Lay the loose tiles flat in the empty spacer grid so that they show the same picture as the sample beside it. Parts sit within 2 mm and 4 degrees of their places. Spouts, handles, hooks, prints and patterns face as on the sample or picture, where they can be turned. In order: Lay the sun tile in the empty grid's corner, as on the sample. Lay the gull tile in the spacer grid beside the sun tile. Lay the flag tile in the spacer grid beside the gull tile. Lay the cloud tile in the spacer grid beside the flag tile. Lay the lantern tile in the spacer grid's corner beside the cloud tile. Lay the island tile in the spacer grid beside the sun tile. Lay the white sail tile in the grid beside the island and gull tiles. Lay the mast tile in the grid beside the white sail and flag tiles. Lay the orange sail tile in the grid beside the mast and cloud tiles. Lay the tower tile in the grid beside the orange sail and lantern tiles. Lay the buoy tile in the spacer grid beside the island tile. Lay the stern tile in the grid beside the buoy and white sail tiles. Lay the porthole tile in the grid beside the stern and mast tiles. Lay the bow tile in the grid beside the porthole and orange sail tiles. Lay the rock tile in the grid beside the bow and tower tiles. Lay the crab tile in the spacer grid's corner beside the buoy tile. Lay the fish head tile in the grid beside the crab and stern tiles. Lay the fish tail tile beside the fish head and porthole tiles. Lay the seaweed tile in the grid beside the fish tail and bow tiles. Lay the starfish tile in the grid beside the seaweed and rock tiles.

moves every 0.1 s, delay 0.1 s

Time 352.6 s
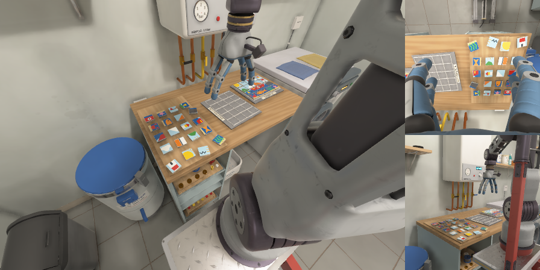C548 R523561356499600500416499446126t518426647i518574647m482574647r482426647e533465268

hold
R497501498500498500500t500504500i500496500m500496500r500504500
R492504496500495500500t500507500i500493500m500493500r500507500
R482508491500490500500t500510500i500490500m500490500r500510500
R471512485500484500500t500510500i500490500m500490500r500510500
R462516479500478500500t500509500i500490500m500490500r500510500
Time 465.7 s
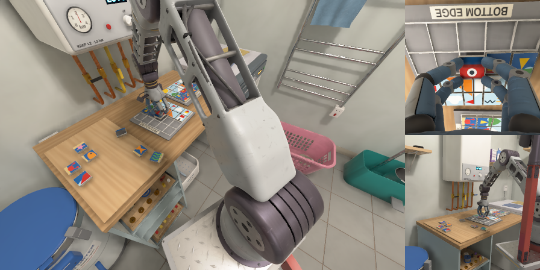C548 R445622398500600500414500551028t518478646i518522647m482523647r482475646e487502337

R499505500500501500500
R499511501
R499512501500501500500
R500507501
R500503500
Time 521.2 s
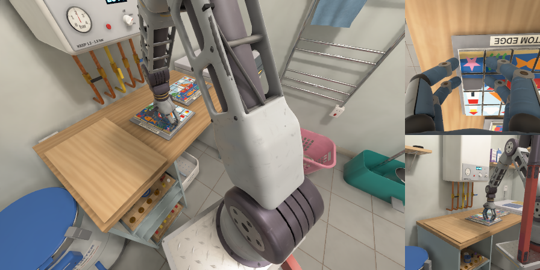C548 R461616378500600500415500552044t518470647i518530647m482530646r482470647e498486323

R512444526t500492500i500508500m500508500r500492500
R510460520m500506500r500494500
R505482509
hold
hold
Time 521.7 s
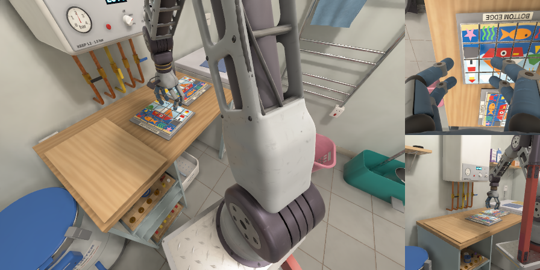C548 R465599386500600500414500552059t518462647i518537647m482537646r482463647e504482320

hold
hold
R500500500
hold
hold
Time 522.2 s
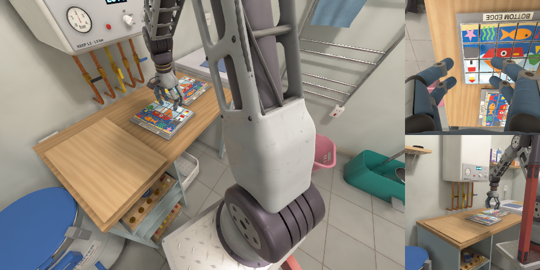C548 R465599386500600500414500552059t518462647i518537647m482538646r482463647e504482320

hold
hold
hold
hold
hold
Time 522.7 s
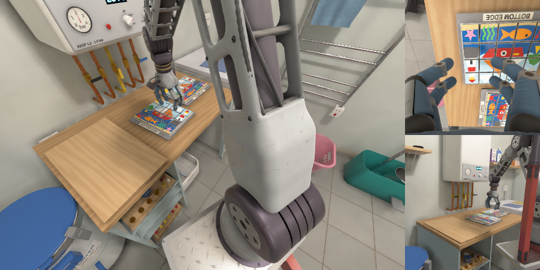C548 R465599386500600500414500552059t518462647i518537647m482538646r482463647e504482320

done
